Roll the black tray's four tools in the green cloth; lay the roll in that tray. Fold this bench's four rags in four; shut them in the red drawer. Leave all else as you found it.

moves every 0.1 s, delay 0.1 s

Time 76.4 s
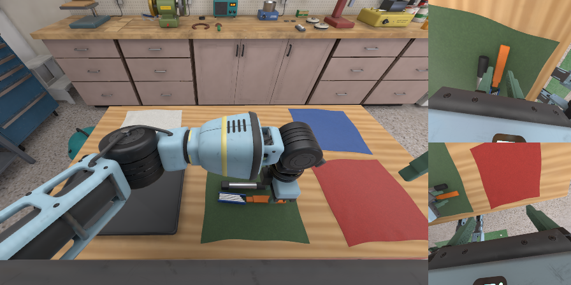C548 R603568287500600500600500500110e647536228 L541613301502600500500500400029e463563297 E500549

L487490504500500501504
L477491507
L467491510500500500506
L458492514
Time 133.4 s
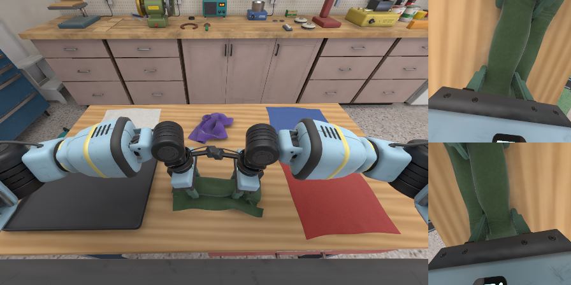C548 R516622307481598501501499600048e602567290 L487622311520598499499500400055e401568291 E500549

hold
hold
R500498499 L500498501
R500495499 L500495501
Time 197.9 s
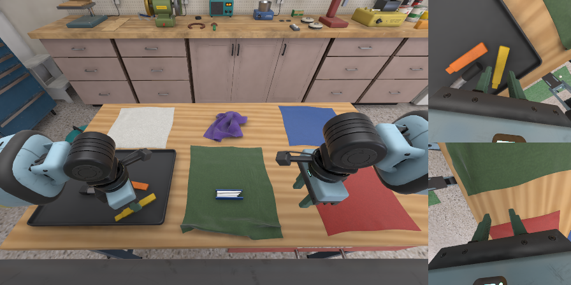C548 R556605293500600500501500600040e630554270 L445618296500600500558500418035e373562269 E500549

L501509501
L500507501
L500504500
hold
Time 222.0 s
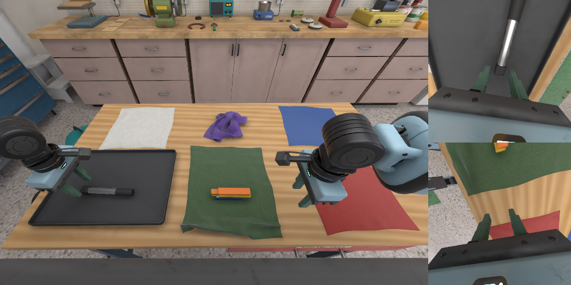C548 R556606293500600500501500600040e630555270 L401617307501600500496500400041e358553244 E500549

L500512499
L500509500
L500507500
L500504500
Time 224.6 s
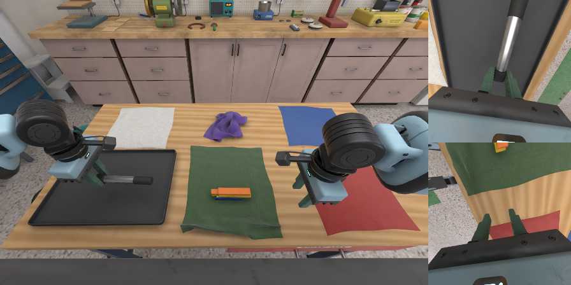C548 R556605293500600500501500600040e630554270 L425607309500600500496500400023e366555260 E500549

L555497505e529508542
L554498504e531508539
L552499503
L548500503
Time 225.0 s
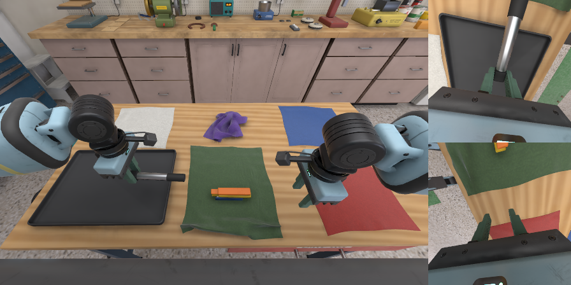C548 R556605293500600500501500600040e630554270 L451606311500600500496500400023e379558278 E500549

L548502503
L551503502500499499500
L552503502
L552504502500499499500e545504525
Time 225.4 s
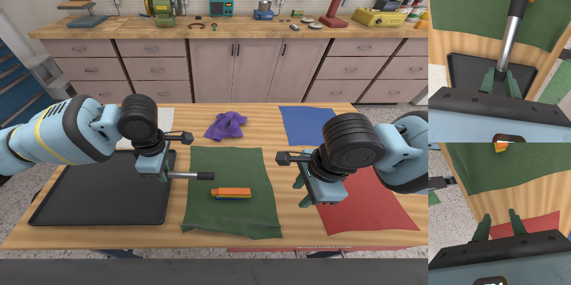C548 R556605293500600500501500600040e630554270 L470607312500600500497500400023e397562290 E500549

L549506502e543503521
L542507502501498500500
L533507501
L524507500
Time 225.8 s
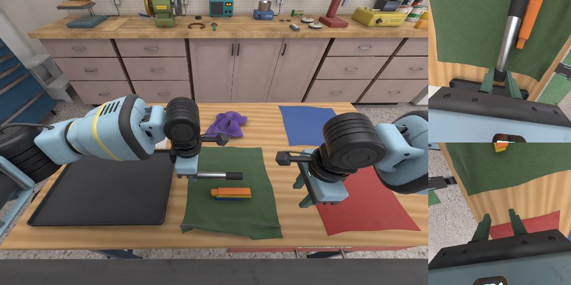C548 R556605293500600500501500600040e630554270 L490610313500600500499500400023e413563298 E500549

L515510500500500499500
L508512500
L505514499
L505515498
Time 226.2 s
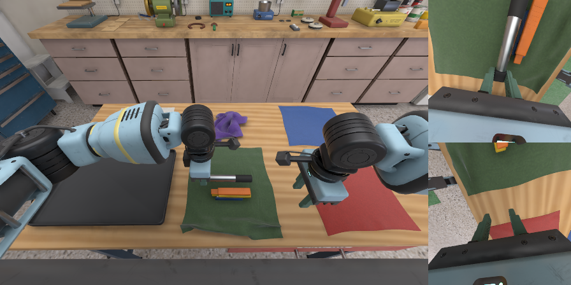C548 R556605293500600500501500600040e630554270 L494616312500600500499500400023e418566298 E500549

L504513498
L502510499
L501506499
L500502500
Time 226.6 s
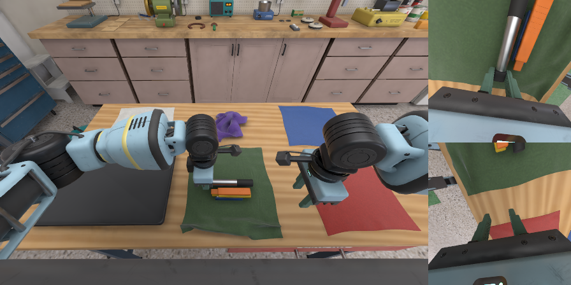C548 R556605293500600500501500600040e630554270 L494620312500600500499500400023e419569297 E500549

hold
hold
L500501499
L500502498
L500504497
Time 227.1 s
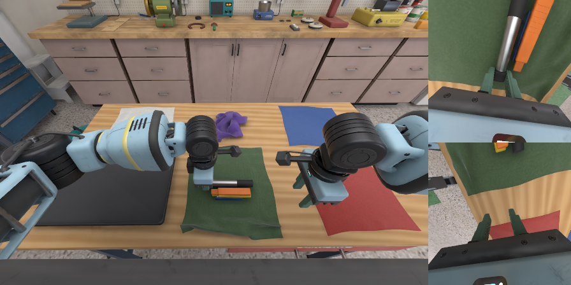C548 R556605293500600500501500600040e630554270 L494620312500600501499501400023e419569297 E500549

L501505497
L501504498
L500503498
hold
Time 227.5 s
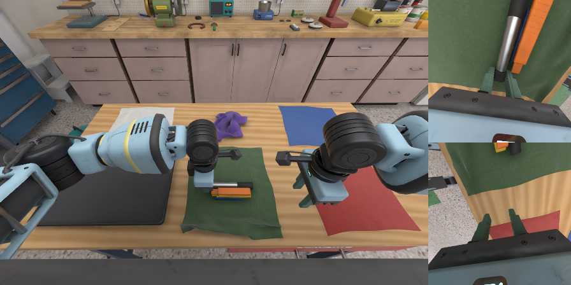C548 R556605293500600500501500600040e630554270 L495622311500600501499501400023e419570297 E500549

hold
L500500500
hold
L500500500500500500510
L500500500500500500509
hold
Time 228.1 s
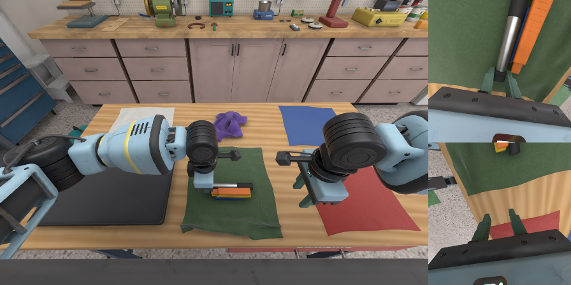C548 R556605293500600500501500600040e630554270 L495622311500600500499500400032e419570297 E500549

hold
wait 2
R499500500 L500494500
R498499499 L500488500
R496499498 L499483500
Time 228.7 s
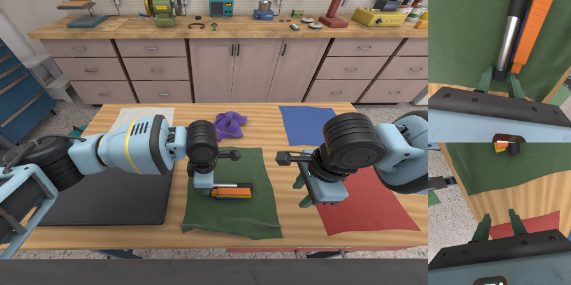C548 R556605293500600500501500600040e630554270 L495620311500600500499500400032e419569297 E500549

R495499497 L498481500
R494499496 L498481500
R492499495 L498484499
R490501494 L496489495
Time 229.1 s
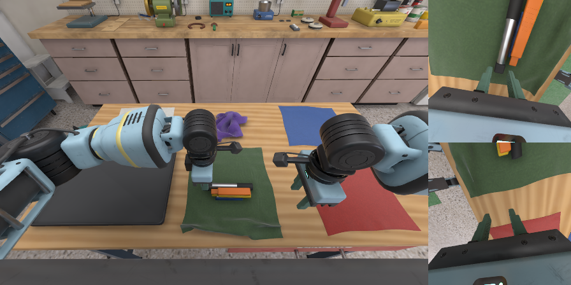C548 R554605292500600500501500600040e628555272 L494613310500600501499501400032e418565298 E500549

R488504493 L493493487500500500506
R484507489 L489497474e487498496
R481510487 L486498465499500500507
R482511488 L487498465
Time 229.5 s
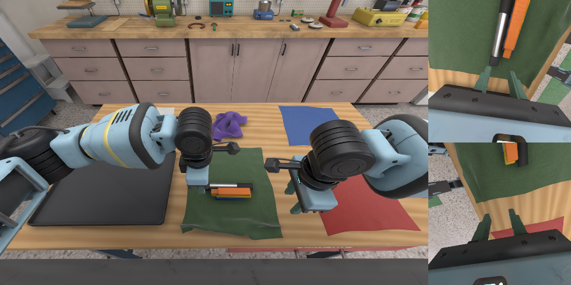C548 R548607288500600500501500600040e623558277 L490610303500600501499501400040e413565297 E500549

R486512490 L490500470
R490511492 L494503476
R491511493 L496507479
R493510495 L497510483
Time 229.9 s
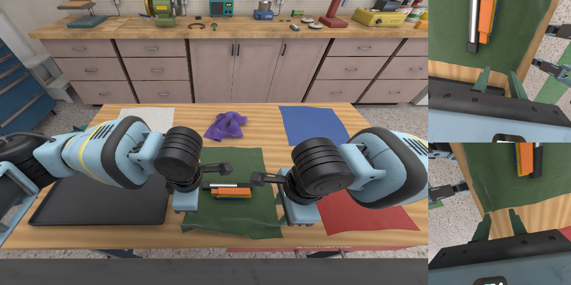C548 R542612284500600500501500600040e619562280 L486611291500600500499500400040e410568295 E500549

R494510495 L497512486
R496508496 L498511489
R497506498 L499508493
R499503499501500500500 L500504496
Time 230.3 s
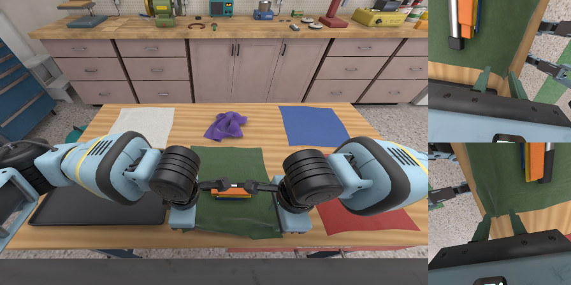C548 R540616282500600500501500600040e617564281 L485616285500600500499500400040e409571294 E500549

L500501499
R500500500
hold
R500500500500500500495 L500500500500500500495
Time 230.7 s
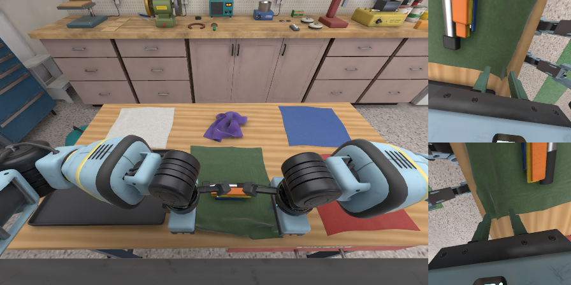C548 R540616282500600500501500600040e617565281 L485616284500600500499500400040e409571294 E500549

R500502498 L499502498
R500505496500500500491 L498505495500500500495
R500507495 L497507494
R500508495 L497508495
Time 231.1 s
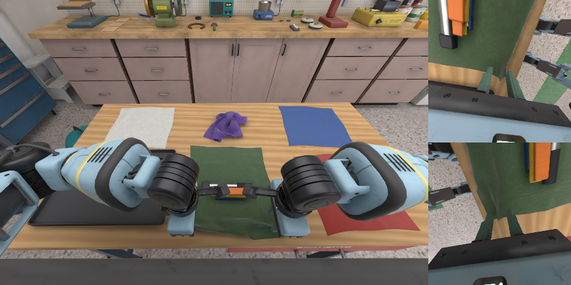C548 R540618280500600500501500600030e617566280 L485618283500600500499500400030e409572293 E500549

R500509497 L498509497
R500510499 L499509499
R500509500 L500508500
R500507500 L500507500
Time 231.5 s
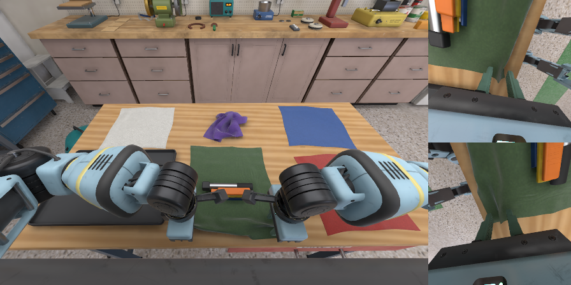C548 R540622279500600500501500600030e617568279 L484622282500600500499500400030e408574292 E500549

R500504500 L500505500
hold
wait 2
R500501500
L500501500
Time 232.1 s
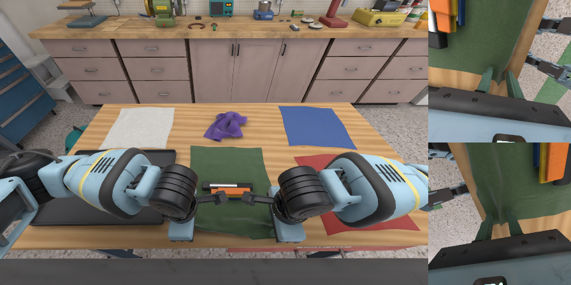C548 R540623280500600500501500600030e617569279 L484623282500600500499500400030e408575292 E500549

R500502500 L500502500
R500503500 L500502500
R500503500 L500502500
R500502500 L500502500
